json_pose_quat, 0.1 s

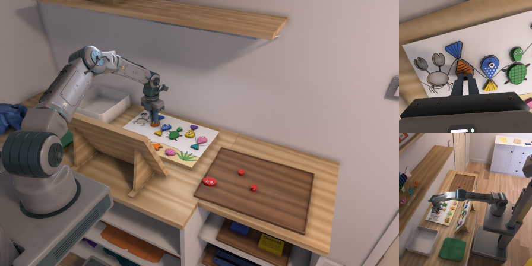R 712 84 54, 1 -1 -100, -16 -99 0, 11. Base. Camera -266 -629 861, 73 34 -59, 44 -90 2
{"arm": {"position": [0.712, 0.084, 0.054], "rotation": [0.003, 0.997, -0.079, 0.006], "gripper": 0.011}, "base": [0.000, 0.000, 0.000]}

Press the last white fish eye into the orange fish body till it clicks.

{"arm": {"position": [0.712, 0.084, 0.048], "rotation": [0.004, 1.000, -0.026, 0.001], "gripper": 0.000}}
